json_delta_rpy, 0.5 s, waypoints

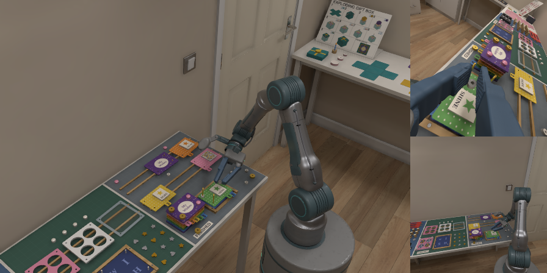R 402 -68 903, 16 88 -45, 98 -11 13, 14. Base. Camera 90 1227 2148, 22 -76 -61, -95 -31 4

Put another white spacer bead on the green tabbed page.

{"arm": {"position": {"x": 5.8, "y": 54.6, "z": -3.0}, "rotation": {"roll": 0.4, "pitch": -1.1, "yaw": 0.6}, "grip": 0.11}, "base": {"forward": 0.0, "left": -0.2, "turn_left": 0.0}}
